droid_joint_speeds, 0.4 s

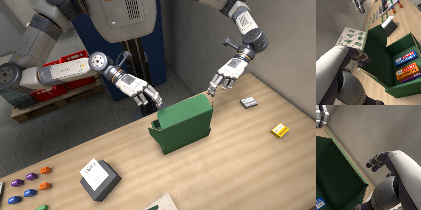R joints 56 44 -81 130 11 -52 58, 475 -4 291, 35 27 -90, 67 60 44, 83, tips 15 -2 125, 24 96 125, 6 96 125, -10 40 66, -21 39 60. L joints 1 66 -11 106 112 -52 -69, 467 293 240, 22 -28 -93, -33 88 -34, 82, tips 15 2 124, 24 -95 126, 6 -95 125, -10 -40 66, -22 -39 59. Torso joints 869. Base. Camera 824 -21 726, -60 8 -79, 26 96 -11

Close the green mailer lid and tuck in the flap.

[-0.88, 0.05, 0.66, -0.61, -1.15, 1.43, 0.18, 0.14, 0.000, 0.000, 0.000, 0.000, 0.000, 0.000, 0.000, 0.000, 0.000, 0.000, 0.000, 0.000, 0.000, 0.000, 0.000, -0.56, -0.67, 0.41, 0.24, 0.03, 0.90, -0.25, 0.15, 0.000, 0.000, 0.000, 0.000, 0.000, 0.000, 0.000, 0.000, 0.000, 0.000, 0.000, 0.000, 0.000, 0.000, 0.000, 0.001, 0.000, 0.000, 0.000]
